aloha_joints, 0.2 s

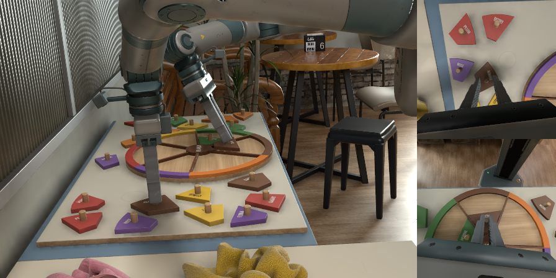R joints 84 24 -92 90 -74 98 -120, 533 -106 820, -43 -4 -90, -11 99 0, 11. L joints 106 40 -124 105 -83 64 84, 590 244 806, -1 0 -100, 40 -92 0, 36. Torso joints 618. Base. Camera 192 1116 1198, 29 -91 -29, -96 -29 -6
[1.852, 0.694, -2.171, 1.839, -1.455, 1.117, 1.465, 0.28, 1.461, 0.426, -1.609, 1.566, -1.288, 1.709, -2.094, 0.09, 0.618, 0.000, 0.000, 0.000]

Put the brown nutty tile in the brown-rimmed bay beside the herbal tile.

[1.842, 0.692, -2.176, 1.843, -1.476, 1.104, 1.478, 0.28, 1.453, 0.421, -1.613, 1.556, -1.301, 1.698, -2.099, 0.00, 0.618, 0.000, 0.000, 0.000]
